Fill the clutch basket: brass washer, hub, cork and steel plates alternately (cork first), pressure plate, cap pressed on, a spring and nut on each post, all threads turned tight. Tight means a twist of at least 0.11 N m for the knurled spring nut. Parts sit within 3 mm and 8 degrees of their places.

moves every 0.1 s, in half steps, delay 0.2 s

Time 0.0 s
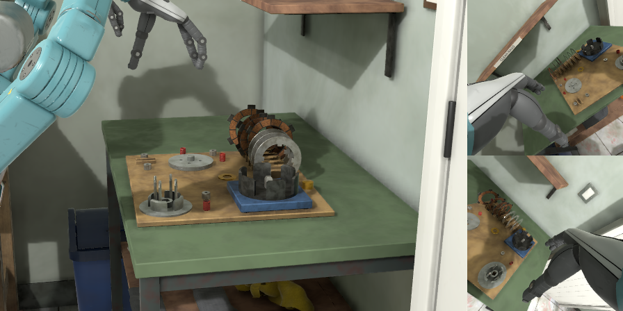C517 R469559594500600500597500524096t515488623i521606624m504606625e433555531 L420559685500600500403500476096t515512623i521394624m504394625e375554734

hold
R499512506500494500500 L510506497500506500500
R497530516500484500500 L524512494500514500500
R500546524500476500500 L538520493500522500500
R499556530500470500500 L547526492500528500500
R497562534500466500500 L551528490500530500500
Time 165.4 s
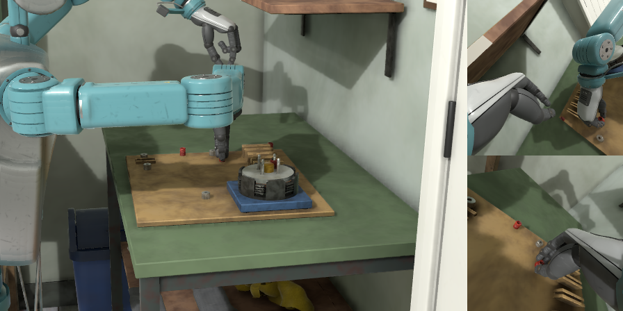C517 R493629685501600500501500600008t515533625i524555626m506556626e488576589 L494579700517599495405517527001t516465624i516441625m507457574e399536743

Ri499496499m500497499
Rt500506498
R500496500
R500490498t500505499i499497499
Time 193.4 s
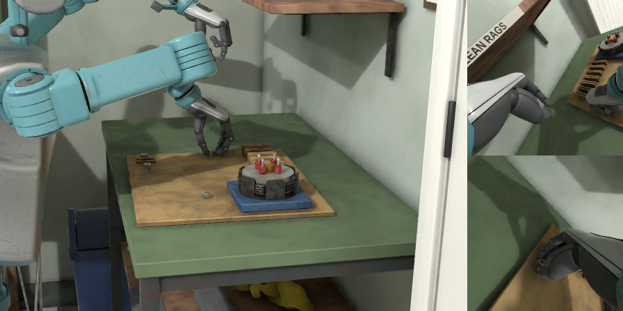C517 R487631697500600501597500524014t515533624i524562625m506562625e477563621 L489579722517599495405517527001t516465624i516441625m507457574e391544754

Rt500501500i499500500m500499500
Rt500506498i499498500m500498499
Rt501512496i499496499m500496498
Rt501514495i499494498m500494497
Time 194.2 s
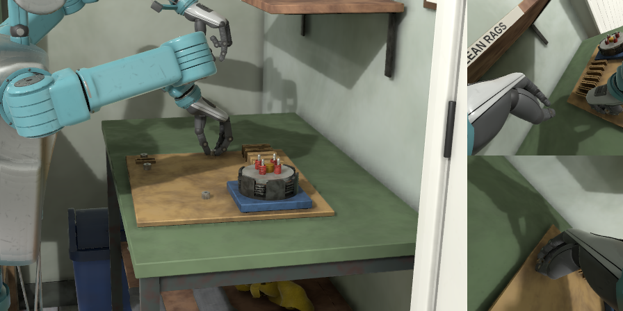C517 R487630697500600501597500524008t516537624i524560625m506559625e477563621 L489579722517599495405517527001t516465624i516441625m507457574e391544754

R501480486500494500500e503476484
R503472468500484500500e514476457
R507468445500476500500e524474426
R514466427500468500500
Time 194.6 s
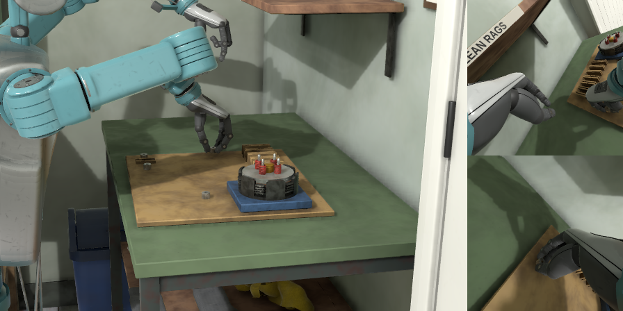C517 R487628695500600500596500527008t515536624i524560626m507559625e478560619 L489579722517599495405517527001t516465624i516441625m507457574e391544754

R519468418500464500500
R523468418500462500500
R525470418498462500500e506490381
R527472417498462502500e498498380
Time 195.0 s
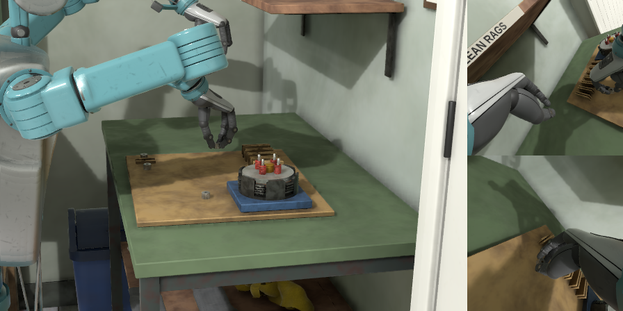C517 R490621679500600501587499550008t515536624i524560626m507559625e483556599 L489579722517599495405517527001t516465624i516441625m507457574e391544754

R529474417500462502500e490506382
R531474417500462500500
R531472415500464500500
R531474417498462500500
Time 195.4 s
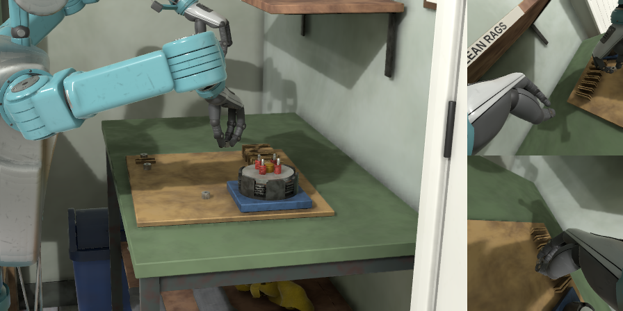C517 R496615661500600501569499572008t515536624i524560626m507559625e483555573 L489579722517599495405517527001t516465624i516441625m507457574e391544754

R533476417498462500500
R535478417500462500500
R535480417500462500500
R535482417498462500500e476518452
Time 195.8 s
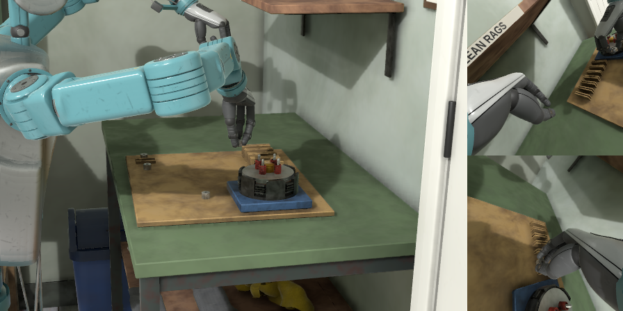C517 R503609643500600501547499588008t515536624i524560626m507559625e477560552 L489579722517599495405517527001t516465624i516441625m507457574e391544754

R535484417498460500500e479514466
R535488417498460500500e484516475
R528498431500466500500e493514487
R518504454500478498500
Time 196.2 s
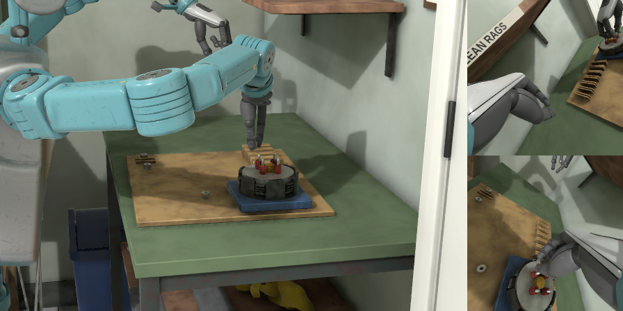C517 R511605624499600501520499598008t515536624i524560626m507559625e471565541 L489579722517599495405517527001t516465624i516441625m507457574e391544754

R510506477498488498500
hold
hold
R500500500
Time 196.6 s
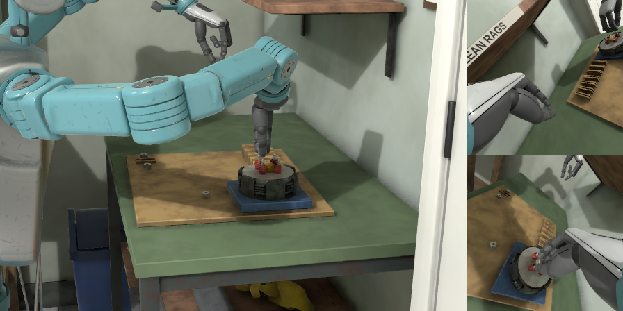C517 R514606616500600501505500600008t515536624i524560626m507559625e470568538 L489579722517599495405517527001t516465624i516441625m507457574e391544754

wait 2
R502508500
R502514498
R502518498
R500516500
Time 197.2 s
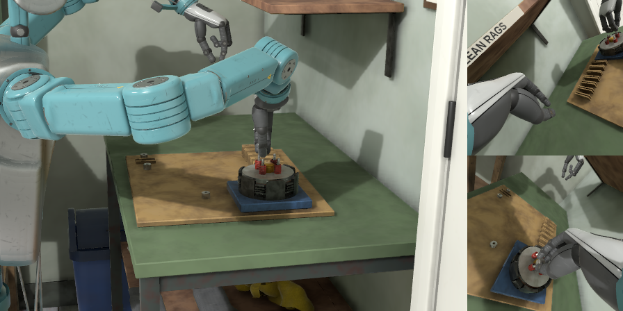C517 R514606616500600500506500600008t515536624i524560626m507559625e470568539 L489579722517599495405517527001t516465624i516441625m507457574e391544754

R500514500
R500510500500506498500
R500506500500540498500
R498506500498578500500
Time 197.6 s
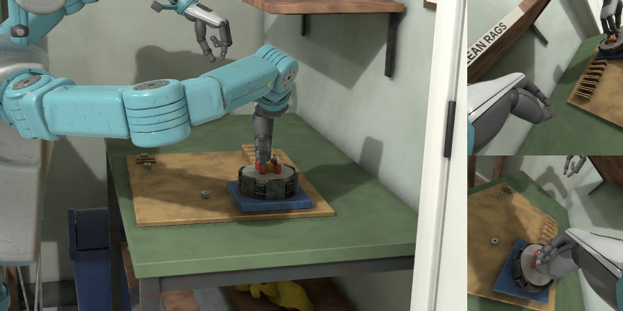C517 R515610615500600500506500600008t515536624i524560626m507559625e470569538 L489579722517599495405517527001t516465624i516441625m507457574e391544754

R498506500500594502500
R498506500500596500500
R498506500500598500500e502486502
R498506500500600500500
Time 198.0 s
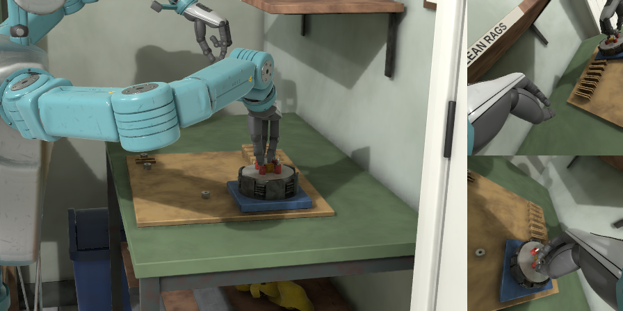C517 R514610616500600500550500587008t515536624i524559626m507559625e466570534 L489579722517599495405517527001t516465624i516441625m507457574e391544754

R498506502500600500500e528470542
R500506502500602500500
R500506502500602500500t502512496
R500506502500600500500e543464585
